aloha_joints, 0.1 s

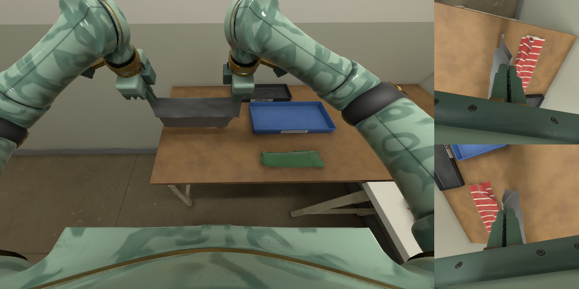R joints 82 18 -64 103 118 -141 37, 502 -59 244, 28 -1 -96, -96 -1 -28, 2. L joints 77 42 -56 114 119 -137 23, 497 203 244, 27 1 -96, 96 1 27, 2. Torso joints 324. Base. Head 0 58. Camera 140 0 545, 53 0 -85, 0 -100 0
[1.342, 0.727, -0.977, 1.985, 2.082, -2.384, 0.393, 0.02, 1.438, 0.318, -1.120, 1.792, 2.051, -2.467, 0.646, 0.02, 0.324, 0.000, 0.000, 0.000, 0.002, 1.012]

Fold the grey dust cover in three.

[1.413, 0.759, -1.019, 2.028, 2.179, -2.393, 0.455, 0.02, 1.512, 0.341, -1.162, 1.838, 2.152, -2.457, 0.714, 0.03, 0.324, 0.000, 0.000, 0.000, 0.003, 1.012]
